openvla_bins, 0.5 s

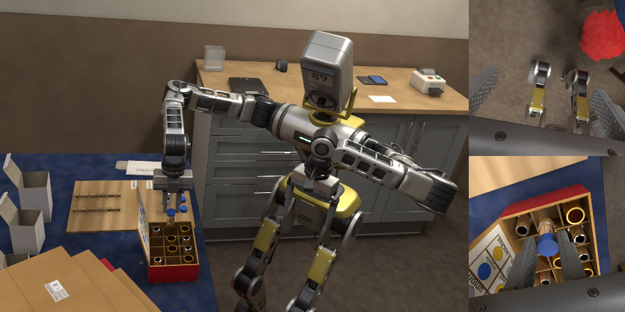R -188 156 1407, -10 90 43, 99 4 16, 25. L 193 148 1242, -11 86 50, -80 -38 47, 110. Base. Camera 995, 11 -86 -50

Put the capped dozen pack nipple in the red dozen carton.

128 133 129 122 129 127 0 128 128 128 128 128 128 255 128 128 128
